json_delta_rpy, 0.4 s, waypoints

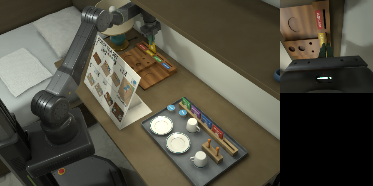R 688 378 105, 0 -1 -100, 98 21 0, 3. Base. Camera 187 -904 1126, 20 66 -72, 92 -38 -10

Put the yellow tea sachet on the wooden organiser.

{"arm": {"position": {"x": 0.1, "y": -0.3, "z": -10.4}, "grip": 0.00}, "base": {"forward": -0.1, "left": 0.1, "turn_left": 0.0}}
